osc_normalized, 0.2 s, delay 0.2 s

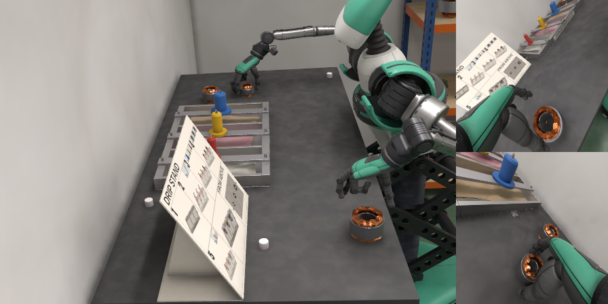R 491 -476 28, 1 -1 -100, 94 35 1, 74, tips 15 2 124, 24 91 125, 6 92 126, -10 40 66, -22 39 60. L 240 512 109, 2 -1 -100, -87 49 -2, 96, tips 15 12 123, 24 -104 125, 6 -106 125, -10 -41 66, -22 -39 60. Base. Camera 539 1632 845, 2 -89 -46, -100 1 -7

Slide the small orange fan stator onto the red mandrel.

[0.000, 0.000, 0.000, 0.000, 0.000, 0.000, -0.53, 0.000, 0.000, 0.000, 0.000, 0.000, 0.000, 0.000, 0.000, 0.000, 0.000, 0.000, 0.000, 0.000, 0.000, 0.000, 0.000, 0.000, 0.000, 0.000, 0.000, 0.000, -0.99, 0.000, 0.000, 0.000, 0.000, 0.000, 0.000, 0.000, 0.000, 0.000, 0.000, 0.000, 0.000, 0.000, 0.000, 0.000, 0.000, 0.000, 0.000]
